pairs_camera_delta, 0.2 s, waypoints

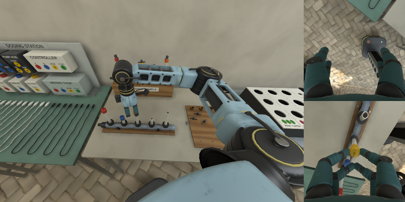R -100 57 513, 0 70 71, 31 68 -67, 18, tips 19 -16 130, 19 18 130, -19 5 126, -19 -5 126. L -462 236 217, 0 68 73, 87 -36 34, 112, tips 19 66 131, 19 -66 131, -19 -66 131, -19 66 131. Base. Head -29 47. Camera 1388, 0 -68 -73

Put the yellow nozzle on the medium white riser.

R: position x=+0 y=+5 z=+4 rotation rx=+0.1 ry=+0.0 rz=+0.0 grip=-15 thumb thumb_x=+0 thumb_y=+24 thumb_z=-11 index index_x=+2 index_y=-39 index_z=-25 middle middle_x=+0 middle_y=-24 middle_z=-17 ring ring_x=+0 ring_y=+24 ring_z=-17 | L: position x=+0 y=+0 z=+0 rotation rx=+0.0 ry=-0.1 rz=+0.0 | base forward=+0 left=+0 turn_left=+0.0 | head pan=+0.1 tilt=+0.0
